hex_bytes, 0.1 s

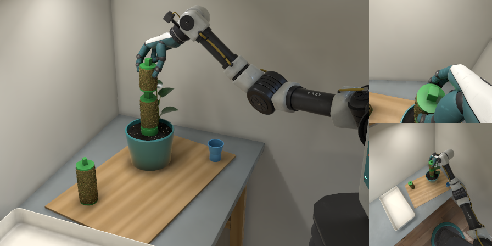R -115 661 1520, -32 87 -37, -76 0 66, 45, tips 15 15 124, 23 74 125, 5 76 126, -10 43 56, -22 41 51. Base. Camera 1002, 0 49 87, 100 0 0

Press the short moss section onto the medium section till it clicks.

81080281581E79A78EB02800800800800800800800800800800800800800800800800800800
